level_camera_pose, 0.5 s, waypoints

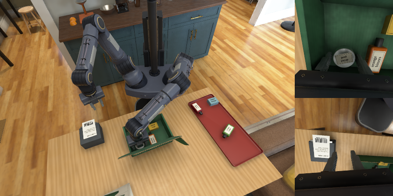R -317 690 500, 0 100 2, 87 -1 49, 35. L -100 876 344, 0 100 0, 94 0 34, 63. Base. Camera 901, -5 78 62, 100 6 0
R421672375500600502587499549035 L475719336500600500594500534063 B500500500

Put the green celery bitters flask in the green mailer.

L477695337501600500595499532058
